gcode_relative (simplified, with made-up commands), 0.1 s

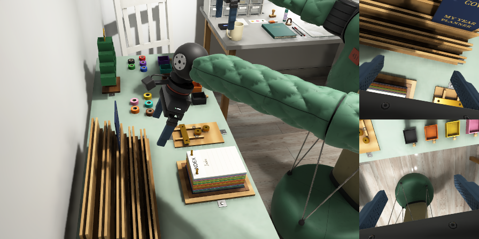R 608 -207 313, 0 0 -100, 0 -100 0, 110. L 907 132 160, 39 -3 -92, -7 -100 0, 110. Camera 1006 752 684, -19 -76 -62, -97 24 1

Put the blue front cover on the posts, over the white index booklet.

T1 G91 G1 X0.0 Y0.1 Z0.0
T2 G91 G1 X8.1 Y-6.8 Z4.1 A-0.3 B-3.9 C0.0 S110.0
